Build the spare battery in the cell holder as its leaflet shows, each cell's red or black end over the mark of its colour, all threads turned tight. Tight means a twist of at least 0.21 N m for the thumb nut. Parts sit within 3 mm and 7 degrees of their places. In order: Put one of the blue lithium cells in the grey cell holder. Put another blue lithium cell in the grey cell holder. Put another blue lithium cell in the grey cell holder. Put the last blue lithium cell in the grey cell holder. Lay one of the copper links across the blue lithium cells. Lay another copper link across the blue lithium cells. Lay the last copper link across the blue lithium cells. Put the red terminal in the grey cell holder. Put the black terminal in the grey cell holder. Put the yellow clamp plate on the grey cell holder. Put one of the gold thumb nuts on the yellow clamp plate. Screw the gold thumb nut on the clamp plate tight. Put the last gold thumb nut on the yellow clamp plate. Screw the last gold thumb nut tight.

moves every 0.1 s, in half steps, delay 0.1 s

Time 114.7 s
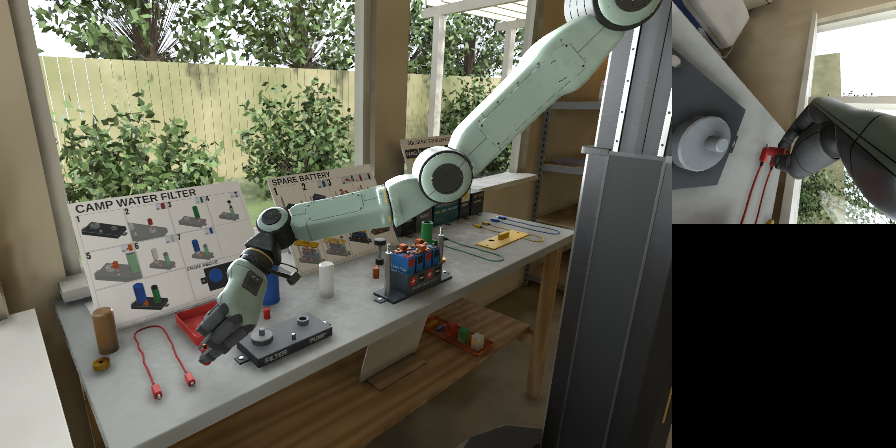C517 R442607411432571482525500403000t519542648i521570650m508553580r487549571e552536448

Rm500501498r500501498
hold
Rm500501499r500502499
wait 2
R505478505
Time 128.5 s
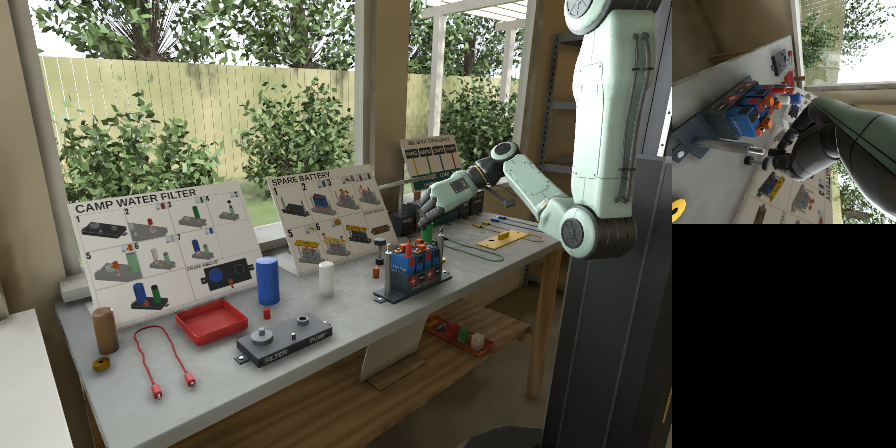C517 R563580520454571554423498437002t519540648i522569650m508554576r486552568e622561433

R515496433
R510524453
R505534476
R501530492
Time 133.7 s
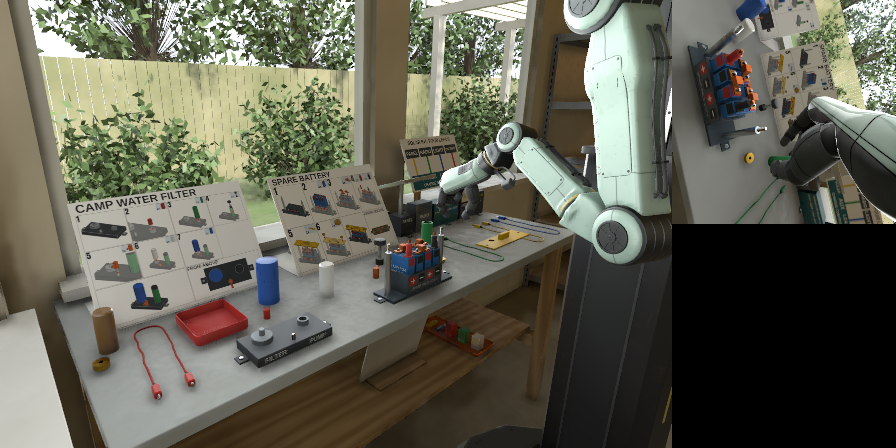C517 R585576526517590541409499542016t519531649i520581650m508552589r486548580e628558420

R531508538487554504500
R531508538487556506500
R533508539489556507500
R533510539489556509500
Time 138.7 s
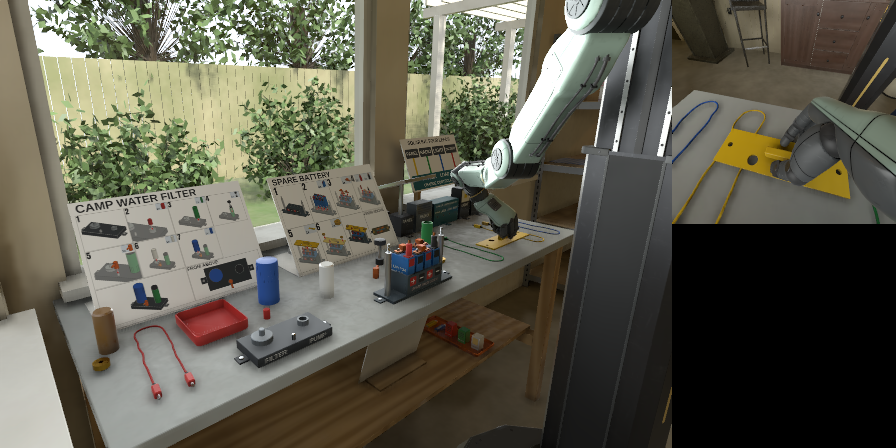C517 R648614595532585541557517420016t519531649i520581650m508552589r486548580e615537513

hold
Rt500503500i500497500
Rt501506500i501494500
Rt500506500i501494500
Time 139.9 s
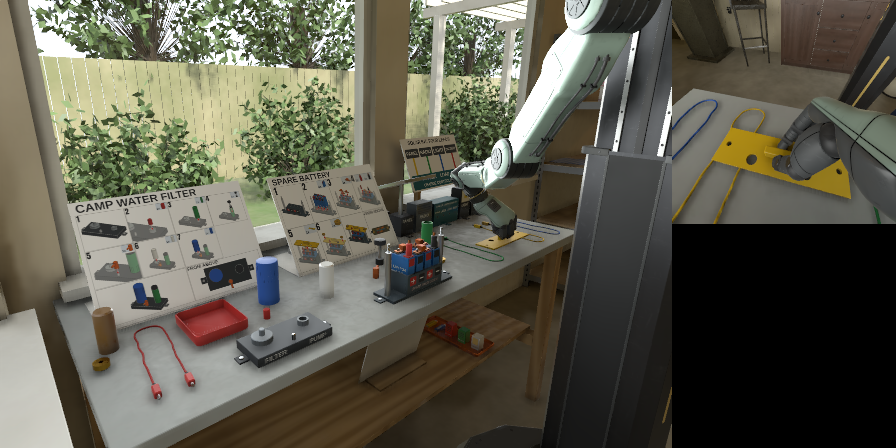C517 R648614595532585541557518420002t519540649i521570650m508552589r486548579e615537513

R500484500m500500496r500500496
R500472500m500500496r500500497
R500468500t501510497m500500496r500500497
R500470498i502488496m500500496r500501497
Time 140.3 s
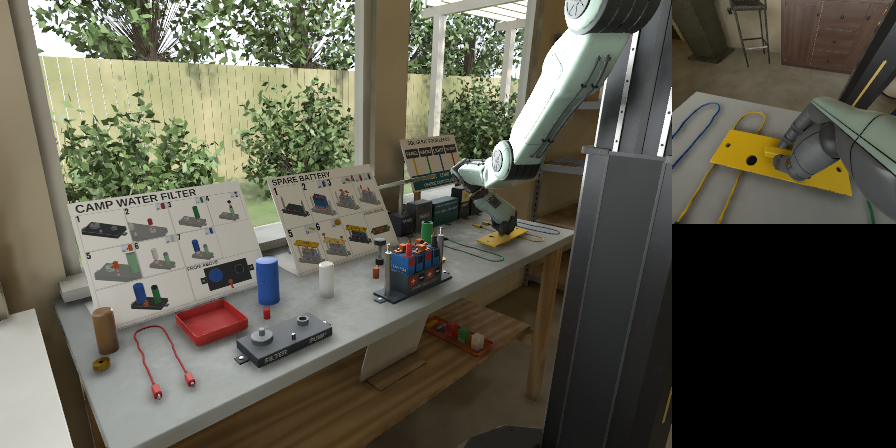C517 R648610596532585542557518420001t519541648i522569650m508553583r486548574e615538512

R502480500
R502492500m500500496r500501497
hold
Rm500501497r500501497
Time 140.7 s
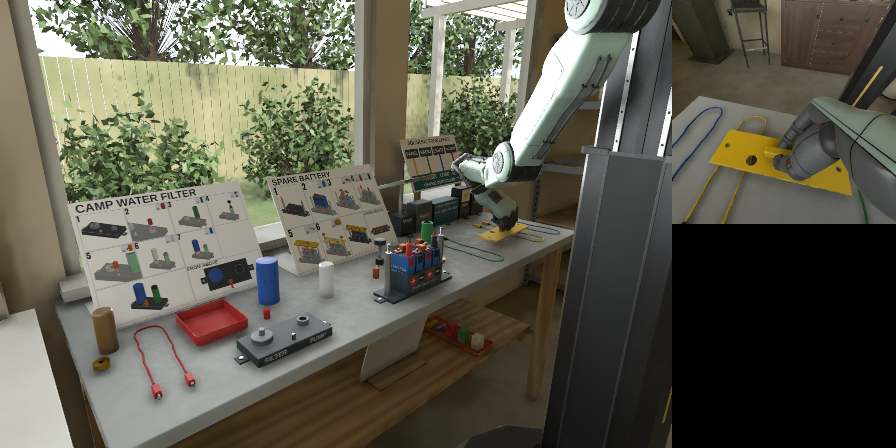C517 R648607596532585541557518420001t519541648i522569650m508553578r486550570e615539510

hold
hold
R487486492500490500500r500502499
R474472483500478500500
R465470473500470498500
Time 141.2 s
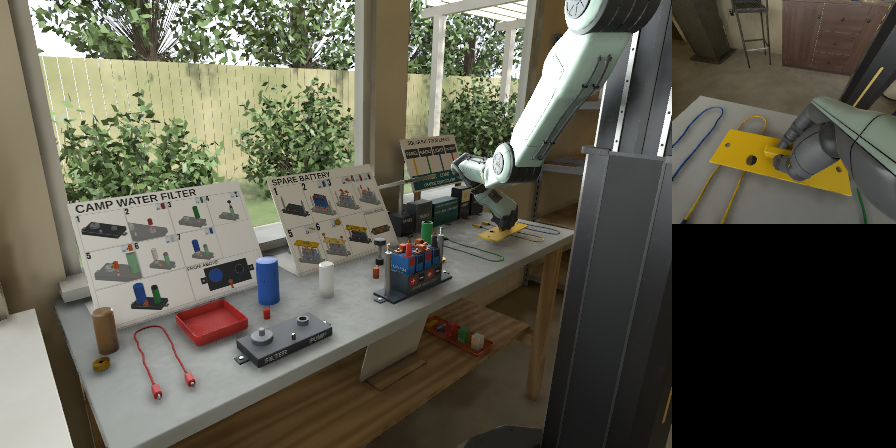C517 R646605595529585543562518423001t519541648i522569650m508554576r486552567e614543505

R461472471500464498500
R458474466498460498500
R456472464498458498500
R452472462500454498500
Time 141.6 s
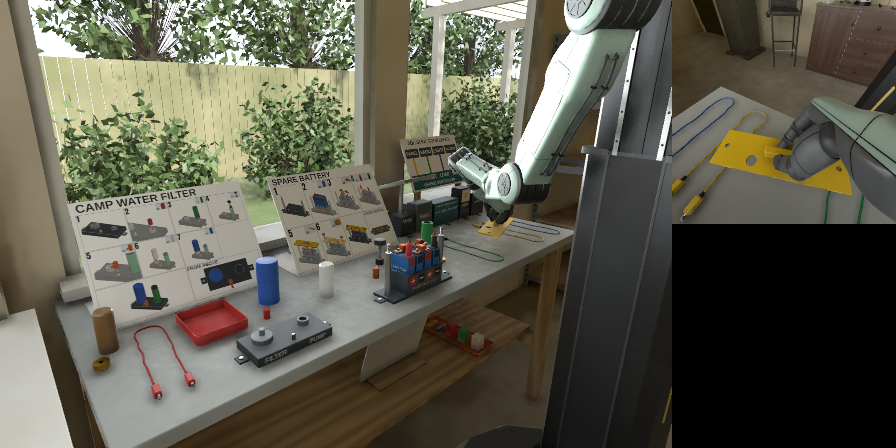C517 R637598588517586549581517444001t519541648i522569650m508554576r486552567e613553487

R447470455500450498500
R442470450500446500500
R442470448500444500500
R444472448500444498500
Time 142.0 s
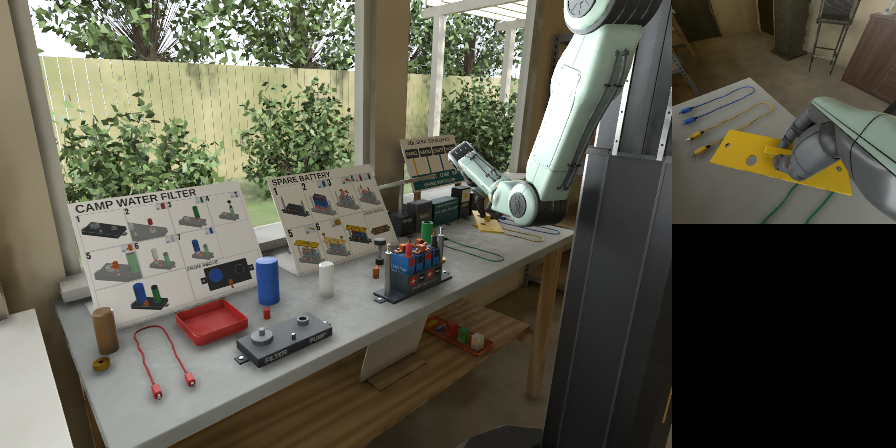C517 R625592579500586552595516474001t519541648i522569650m508554576r486552567e614558472

R442474448500442498500
R442474448500442500500
R444474448502444500500
R444476448502444500500
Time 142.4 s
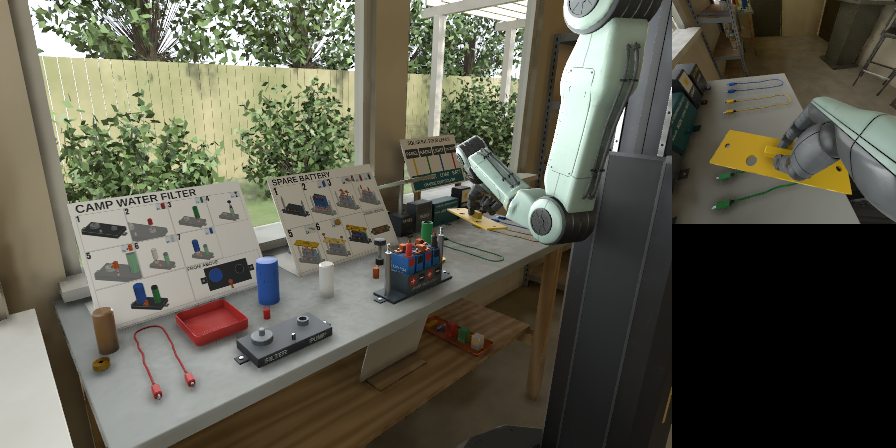C517 R610585566476586545596515523001t519541648i522569650m508554576r486552567e619562449

R442476446500444500500
R442476446500444500500
R442478446500442502500
R443480444500442502500
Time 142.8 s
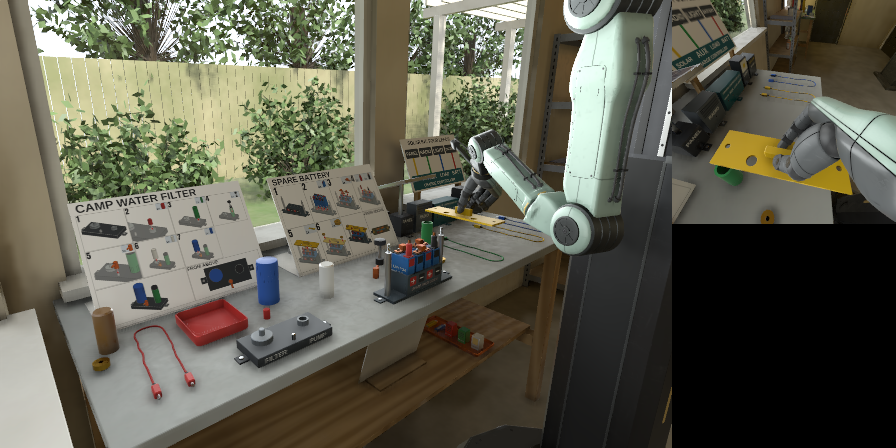C517 R596580553460586532578513561001t519541648i522569650m508554576r486552567e623561437

R445480445500442502500t502510497
R443482444500442502500
R443482444502444502500
R443484442500444502500
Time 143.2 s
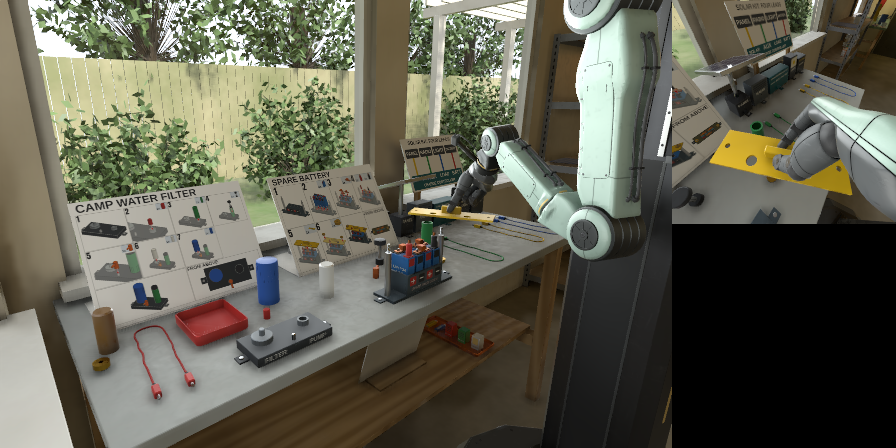C517 R583575540451586512544513589001t520541648i522569650m508554576r486552567e625560429

R441484442500442502500
R441488440500442502500
R441490440500442502500
R441490440498442502500
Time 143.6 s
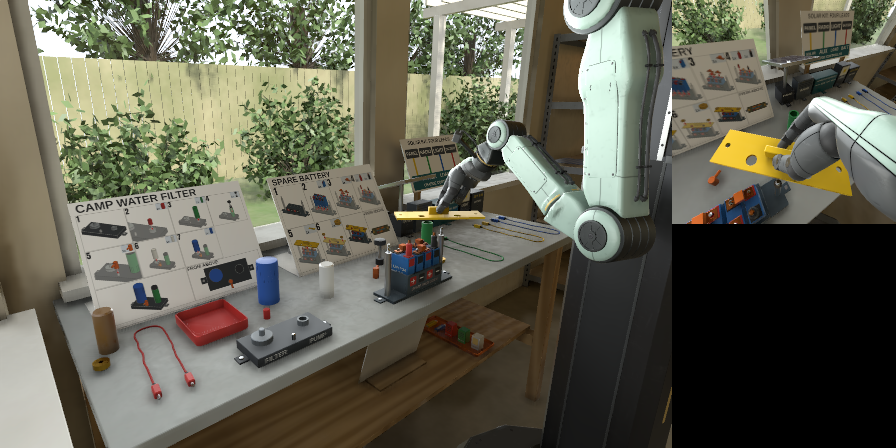C517 R572572527450586493507512599001t520541648i522569650m508554576r486552567e626560427

R441492438498444502500
R441498438498444502500
R449506443498448502500
R456514452498456502500
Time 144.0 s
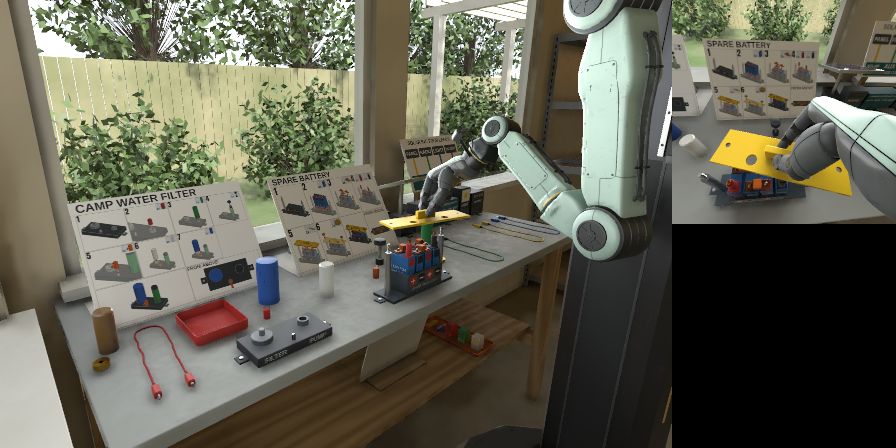C517 R558571510459587471460512591001t520541648i522569650m508554576r486552567e626560431

R474522470498474502500
R491526489
R498520498498498502500
R500510502
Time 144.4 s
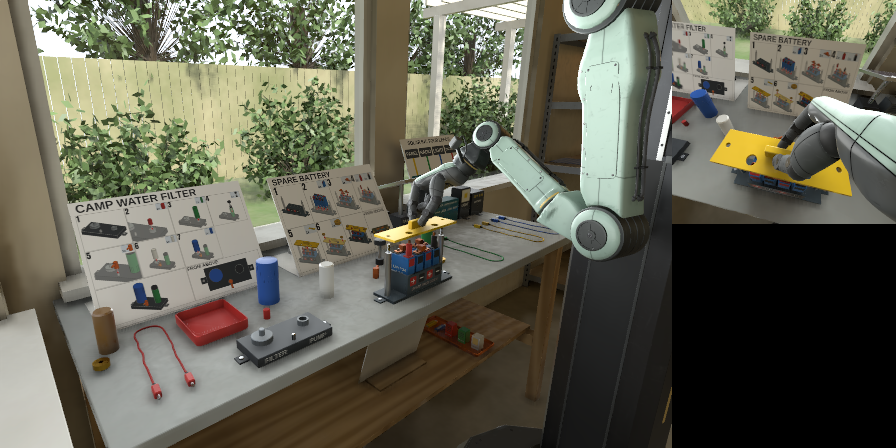C517 R553575505464586464446512583001t520541648i522569650m508554576r486552567e627560431

hold
hold
hold
hold
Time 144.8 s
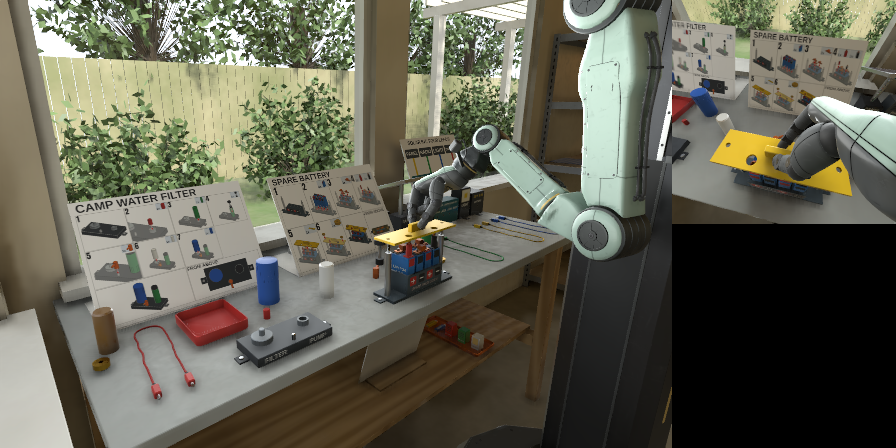C517 R553576505464586464446512583001t520541648i522569650m508554576r486552567e627560431

R500504498502500502500
R502508498502498502500
R502508498
hold
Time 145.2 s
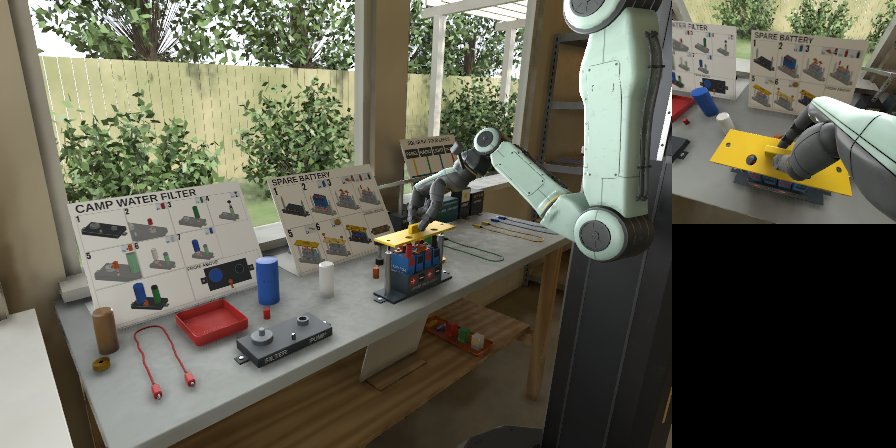C517 R554577505463586464445511583001t520541648i522569650m508554576r486552567e627560430

R500504500
R500506500
R500506498
R500508498
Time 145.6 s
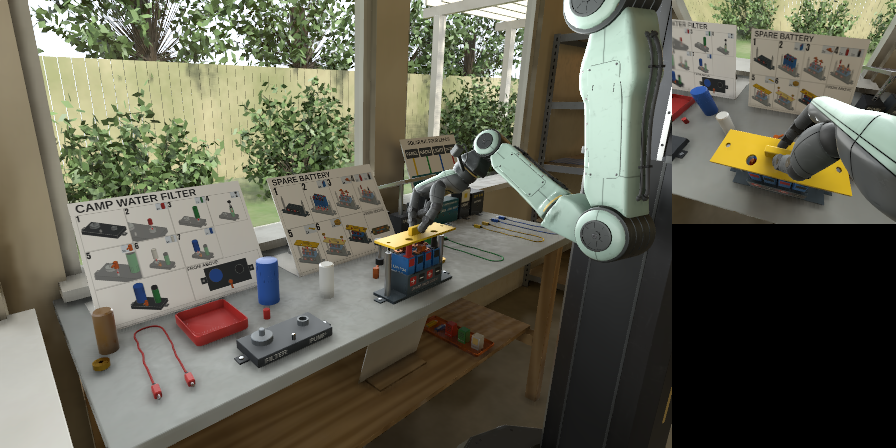C517 R554579504463586464445511583001t520541648i522569650m508554576r486552567e627560429

R500510500
R500512500
R500512500
R500512500
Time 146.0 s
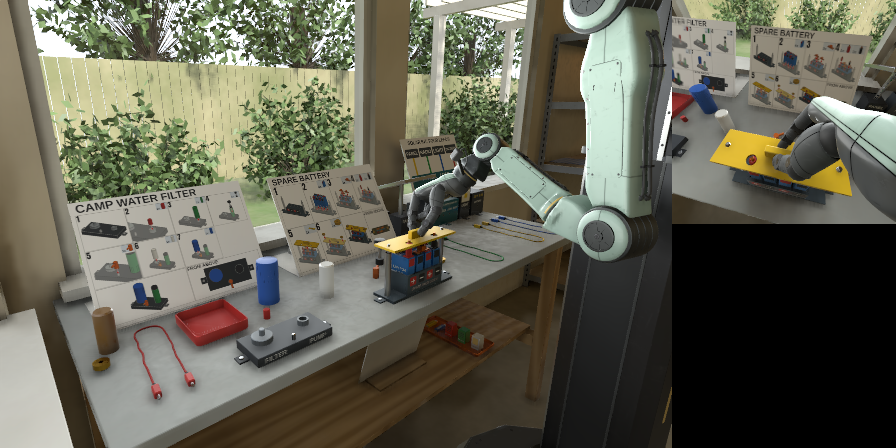C517 R554581504463586464445511583001t520541648i522569650m508554576r486552567e628560428

R500510500
R500506500
R500504500
hold
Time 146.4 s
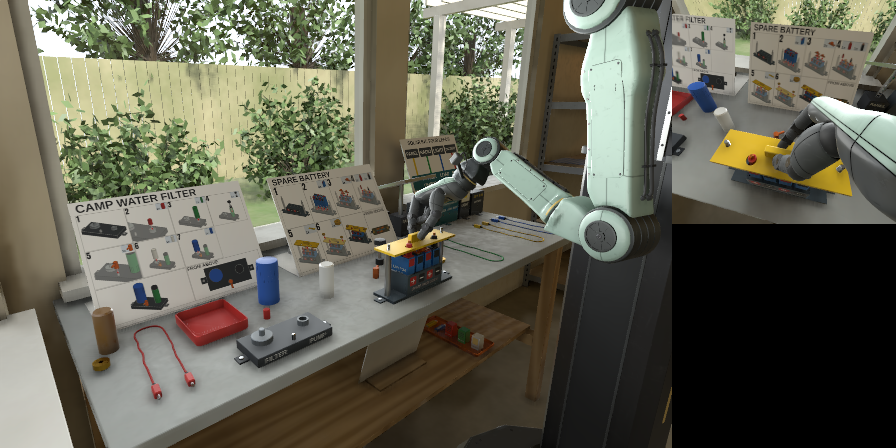C517 R553584504463586464445511583001t520541648i522569650m508554576r486552567e628560427

R500502500
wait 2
Rt501507498i501491497
R500500500t500502499i500497499
Rt500499500i500501500
hold
Ri500501500
Rt500499500i500501500
Rt500497500i499503500
Rt500496500i499504500
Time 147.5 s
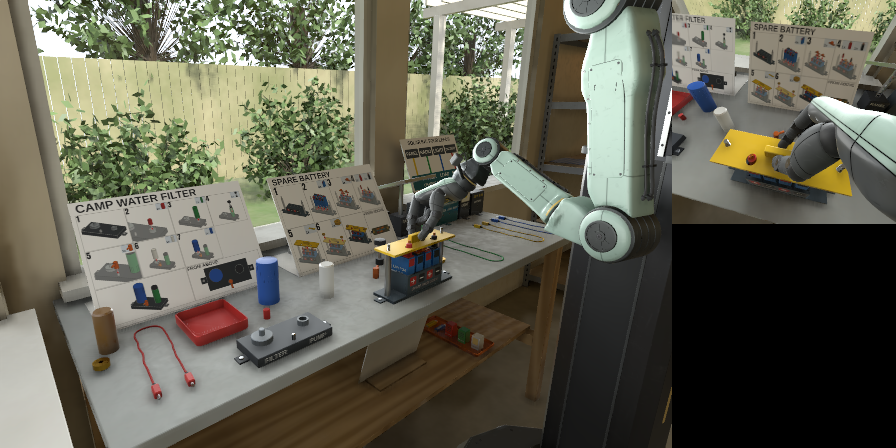C517 R553584504463586464445511583004t520539648i522571650m508554576r486552567e628560427

Ri499504500m500500502r500499502
Rt500499500i500503500r500497507
Ri500502500m500499508r500497508
Rm500499505r500498508
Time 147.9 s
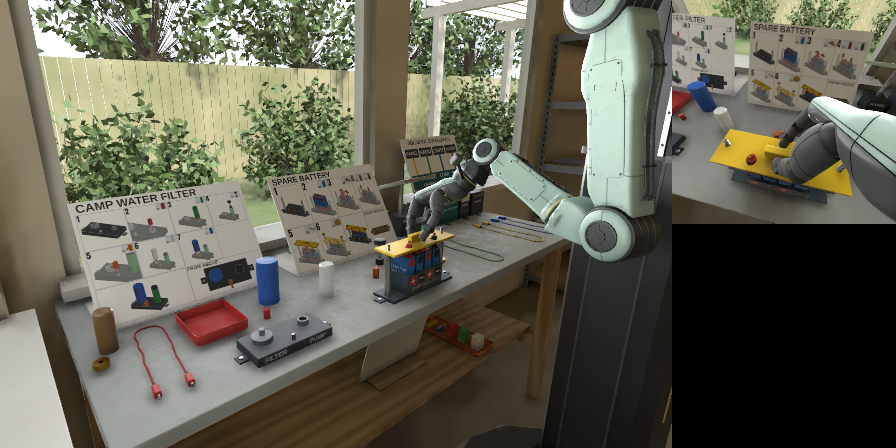C517 R553584504463586464445511583010t520536648i521576650m508554578r486551570e628560427

Rm500497506r500499505
R500498500t500500501m500498505r500500503
R500496500r500500502
R500484500m500501502
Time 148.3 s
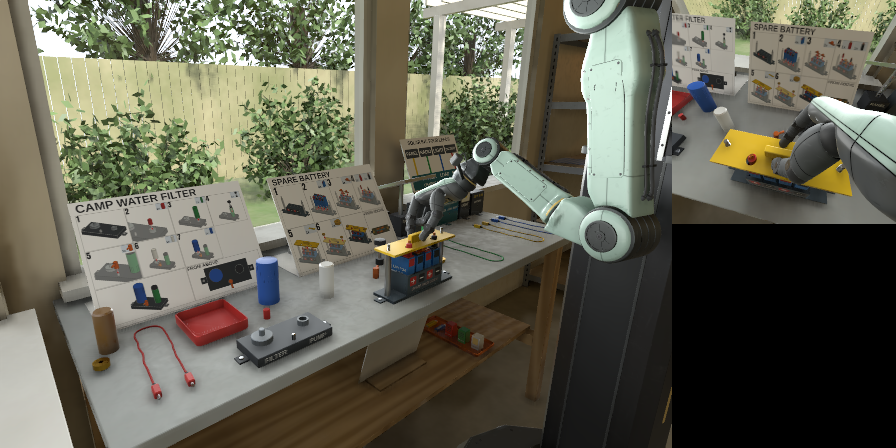C517 R553583504463586464445511583009t520536649i521577650m508550587r486548579e628560427

R500468500m500501501
R500452500m499501501
R500444500m499501502
R500448500
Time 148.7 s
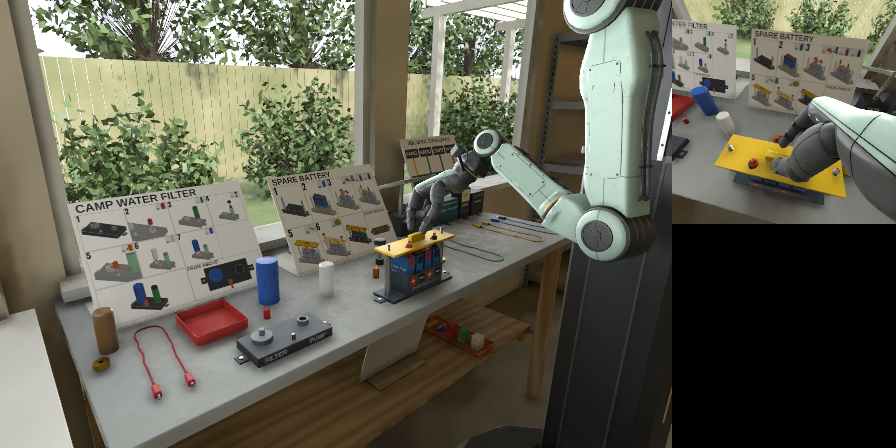C517 R554577504463586465445511583009t520536649i521577650m508551588r486548579e627560430

R500460500m500501501
R500478500
hold
hold
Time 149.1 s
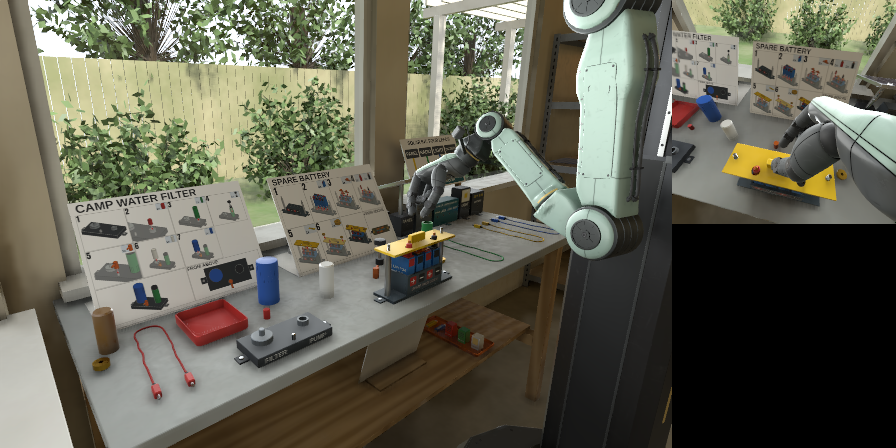C517 R554568504463586465445511583010t520536649i521577650m508552589r486548579e625561434

hold
B502500497
B506500489
B513500478
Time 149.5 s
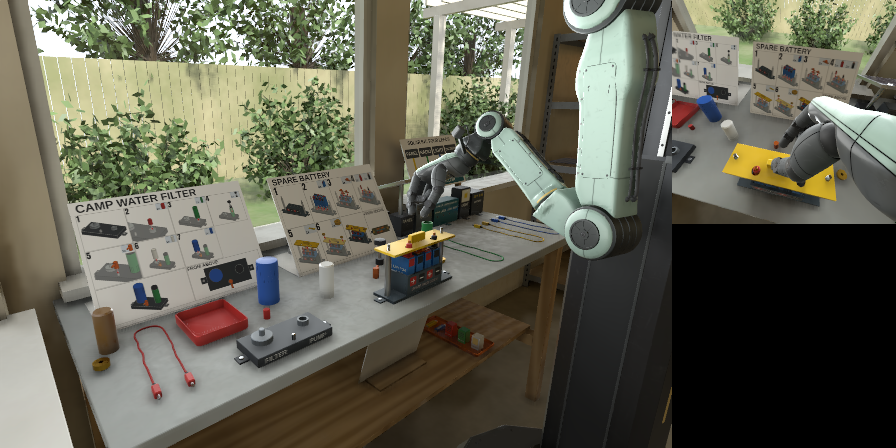C517 R554568505463586465445511583010t520536649i521577650m508552590r486548579e624561434

B520499467
B526499457
R498502502 B531499451
R500500502 B534498445
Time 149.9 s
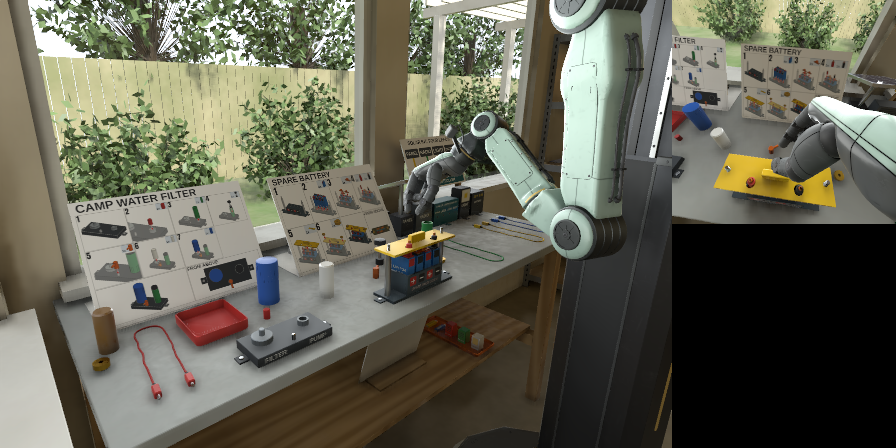C517 R551568510460586468453511588010t520536649i521577650m508552590r486548579e615561433

B536498440
B537498441
B536498442
B534498444
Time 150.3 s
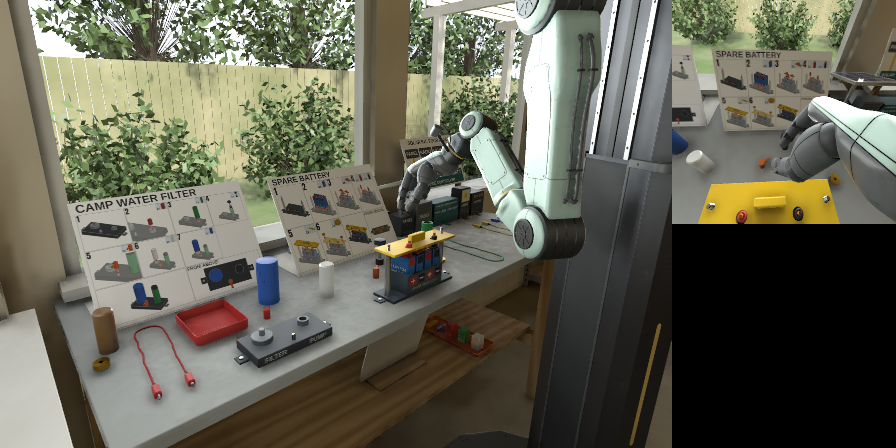C517 R547568522454586477472511595010t520536649i521577650m508552590r486548579e592561434

B531498450
B526499459
B520499469
B514499477
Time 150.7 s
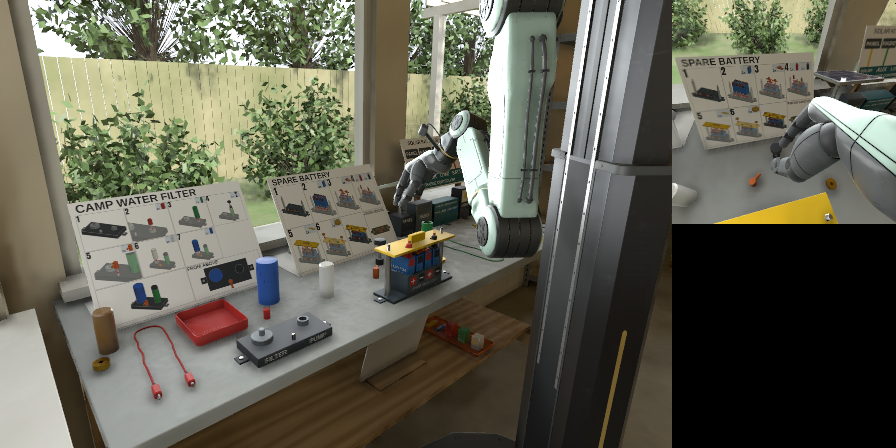C517 R545568530452586483485511598010t520536649i521577650m508552590r486548579e581561436

B507500488
R500500498
hold
hold
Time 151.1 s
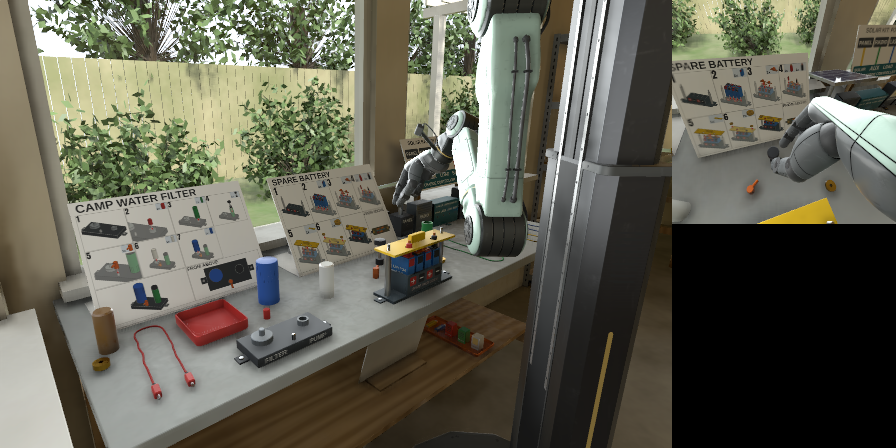C517 R545568532451586485489511599010t520536649i521577650m508552590r486548579e576561437

hold
R496502498500498500500
R483506488500490498500t500497500i499503500
R465510475503478494500t500493500i499506500
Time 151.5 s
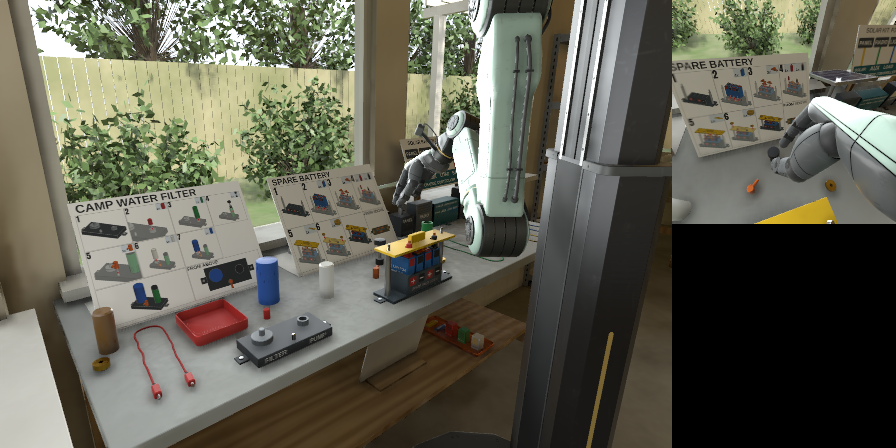C517 R544568532452586484487511599010t520536649i521577650m508552590r486548579e577561436

R447516461505466491500t500490500i499509500
R432522451505456491500
R421524443505450491500
R419524439507448489500
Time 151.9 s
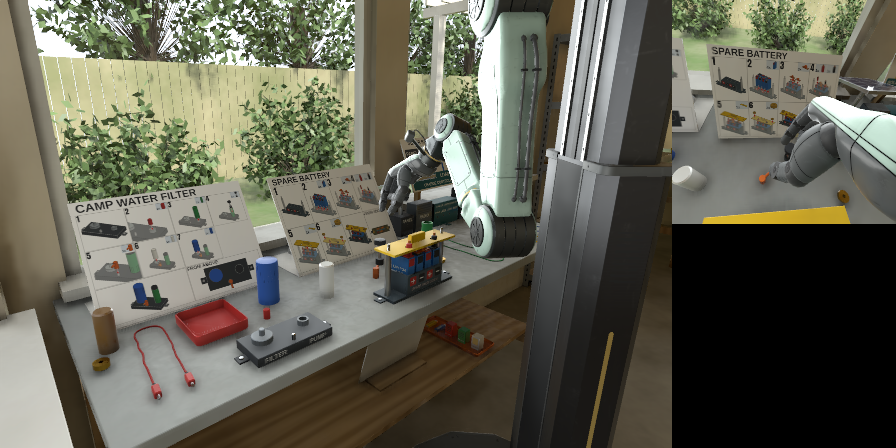C517 R532573522464590475461509591024t519526649i520586650m508553590r486548579e580561435

R419524439509450491500
R421524439511452493500
R421524439511452493500
R421522438511450495500
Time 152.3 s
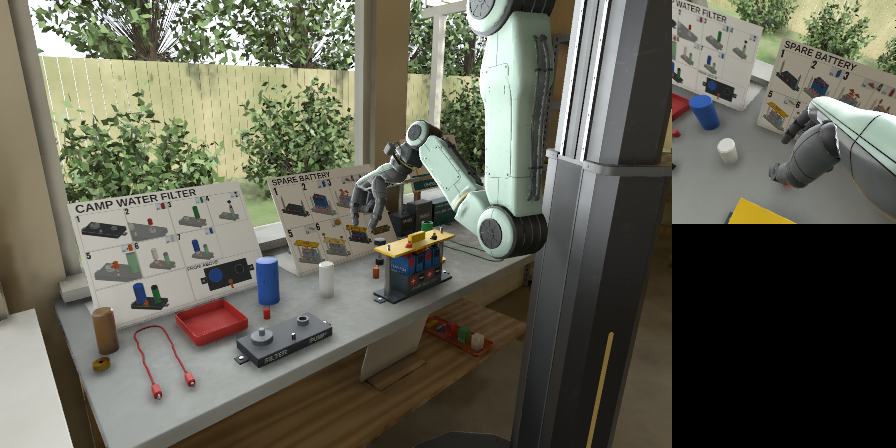C517 R517578510480594472433508574025t519525649i520587650m508553590r486548579e584560436

R421522438513450496500
R419522437514452498500
R418524435514450498500
R416524431516448498500
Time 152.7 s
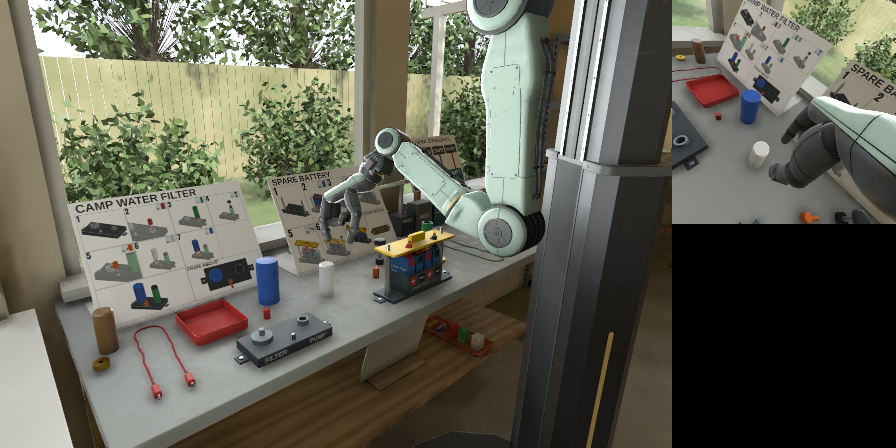C517 R498584494497598478408506540025t519525649i520587650m508553590r486548579e584561444

R414522431516450500500
R416522431516450502500
R416522429518450504500
R416522429517450506500
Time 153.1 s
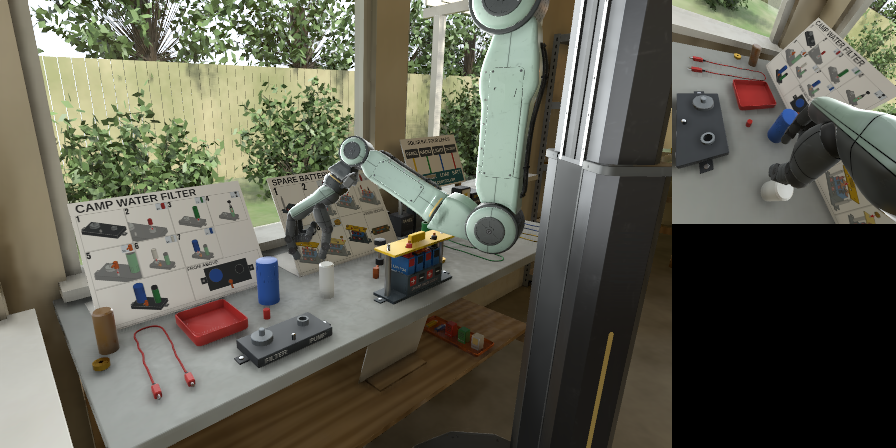C517 R480590479505600492400505502025t519525649i520587650m508553590r486548580e577562451

R416522429517450508500
R416520431519452510500
R416518431519454512500
R418518431517454512500
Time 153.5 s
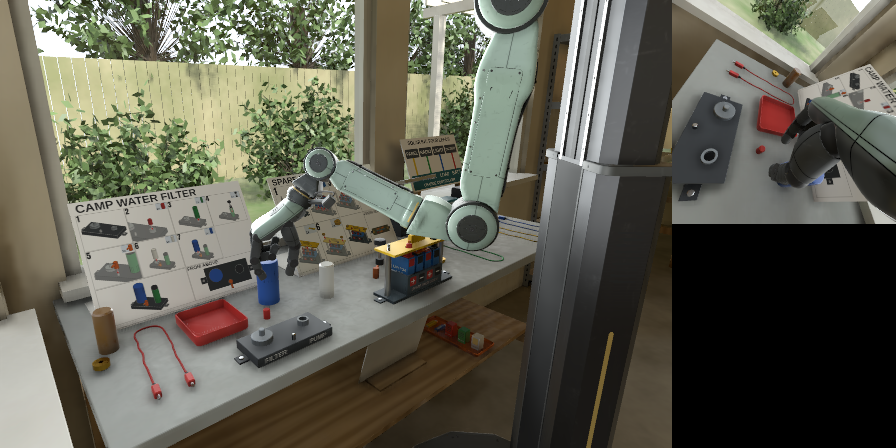C517 R461594464500600509406503465025t519525649i520587650m508553590r486548580e566561453

R418518433516454514500
R416516435518454516500
R416514435516454518500
R416514435516456520500
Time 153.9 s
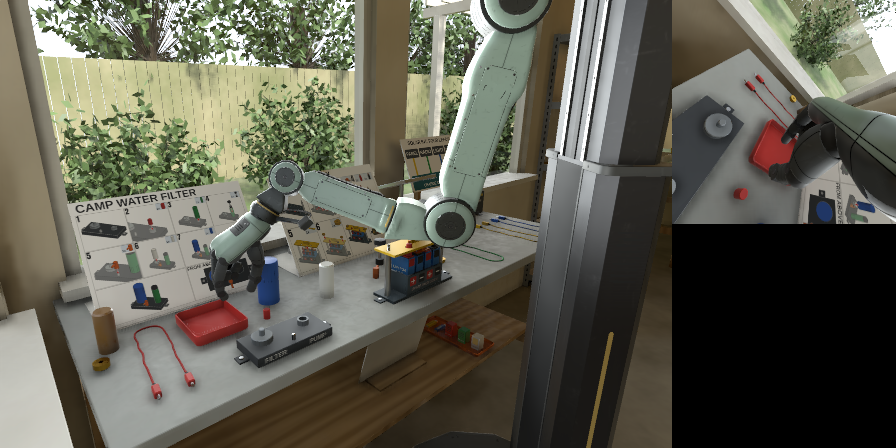C517 R445598451488597519421502438025t519525649i520587650m508553590r486548580e556559453

R417512437513458522500
R417512441513458524500
R415512443511458526500
R412510444511460528500
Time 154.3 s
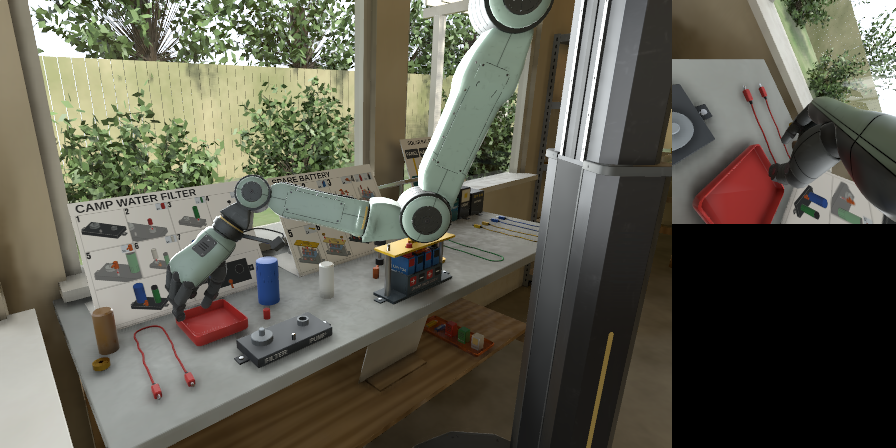C517 R425601437466591523446501416025t519525649i520587650m508553590r486548580e542556451

R412508448509462527500
R416508451507466527500
R421508458505470525500
R432510467503474523500
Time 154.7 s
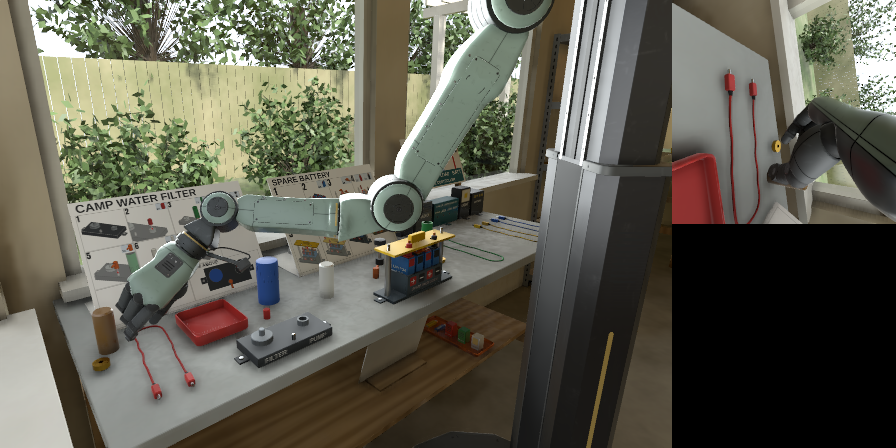C517 R405603425444581516472500404025t519525649i520587650m508553590r486548580e527549449

R439510474503478521500
R456516484502486514500
R477522493501492508500
R490520499499496504500
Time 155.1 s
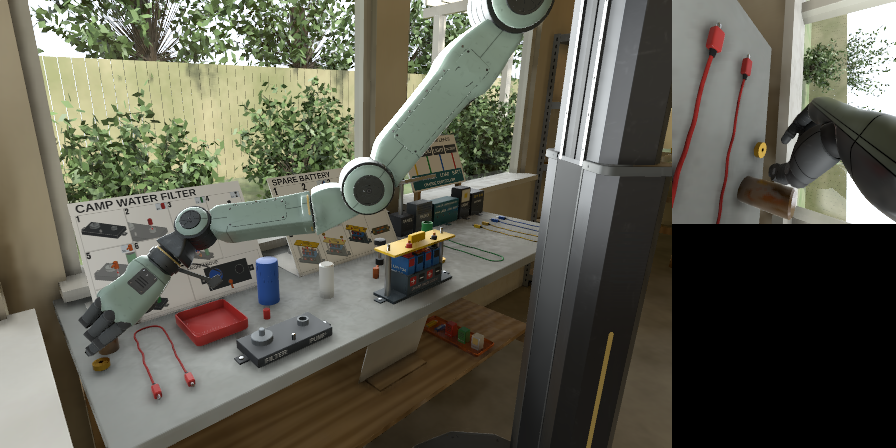C517 R392606418431572509488500401025t519525649i520587650m508553590r486548580e514540448

R496508501
hold
hold
hold
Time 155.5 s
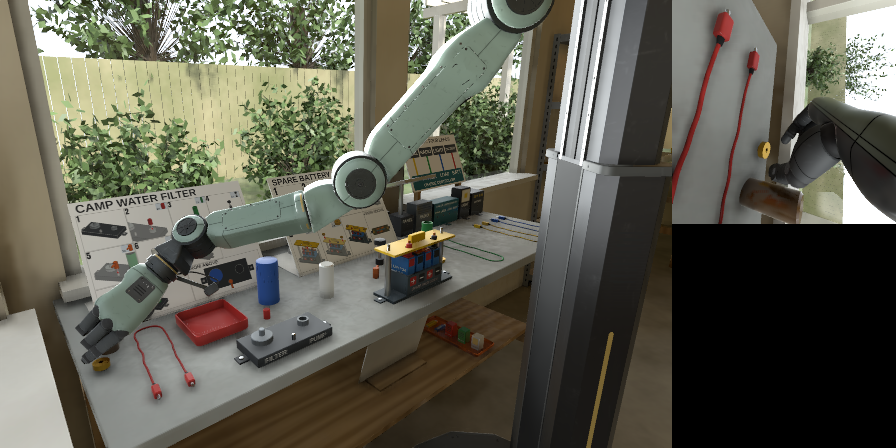C517 R390609418430571507490500401025t519525649i520587650m508553590r486548580e511537448

hold
hold
R498500500
hold
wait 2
